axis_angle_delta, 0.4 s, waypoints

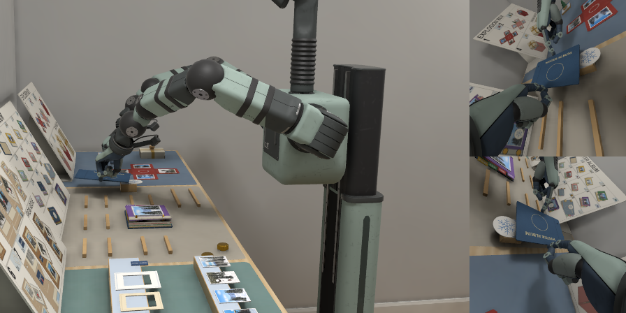R 523 -324 50, 0 0 -100, 78 63 0, 0, tips 27 66 79, 25 94 101, 4 34 54, -8 31 49. L 545 -111 49, 1 -1 -100, -64 77 -1, 0, tips 28 -66 79, 26 -95 100, 4 -34 54, -9 -32 49. Base. Camera 605 1604 469, -22 -96 -19, -97 22 3

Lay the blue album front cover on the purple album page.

right position: -2.8 3.4 0.0; rotation: -0.03 0.05 1.00 3.5; thumb: 0.1 0.0 0.1; index: 0.3 0.4 -0.2; middle: 0.0 0.0 0.0; ring: 0.0 0.0 -0.1
left position: -4.0 4.1 0.1; rotation: -0.02 0.01 1.00 2.9; thumb: 0.0 0.0 0.1; index: 0.2 -0.5 -0.2; middle: 0.0 0.0 0.0; ring: 0.0 0.0 0.0
